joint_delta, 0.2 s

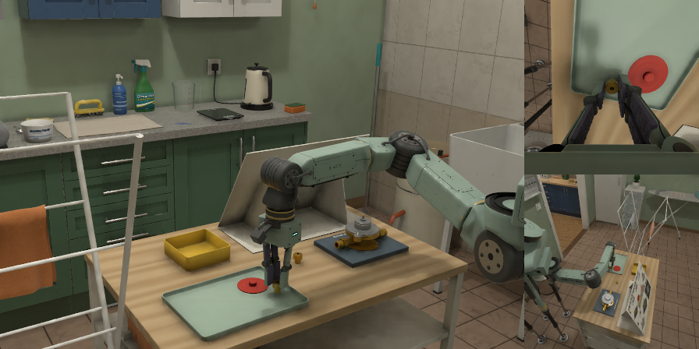R joints 36 108 -86 106 -72 89 -11, 678 151 47, 0 0 -100, 99 -16 0, 21. Torso joints 617. Base. Camera 95 1178 681, 50 -81 -31, -85 -53 3

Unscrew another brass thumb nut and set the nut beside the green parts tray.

R501495496505494494501496 B500500500
